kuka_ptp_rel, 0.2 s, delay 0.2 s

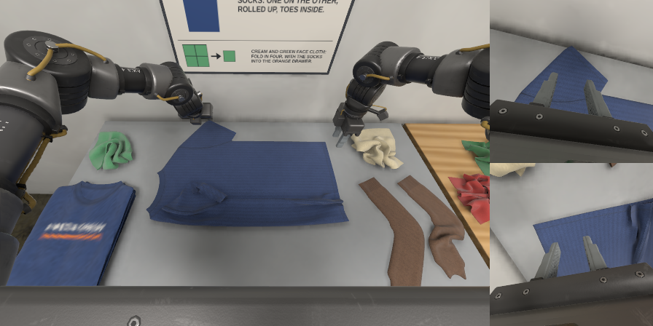R joints 95 28 -120 67 -66 15 41, 625 -335 958, 0 0 -100, -100 1 0, 39. L joints 93 13 -125 72 -41 -18 -30, 737 169 960, 58 0 -82, -1 -100 0, 45. Torso joints 826. Base. Head 0 54. Camera 123 0 1512, 58 0 -81, 0 -100 0

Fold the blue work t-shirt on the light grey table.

R: PTP_REL {A1 0.43, A2 1.12, A3 0.54, A4 2.40, A5 0.09, A6 -1.34, A7 1.07}
L: PTP_REL {A1 0.45, A2 0.44, A3 0.10, A4 1.48, A5 -0.29, A6 -0.83, A7 0.57}
SET_base({forward 29.3, left 0.0, turn_left -0.01})
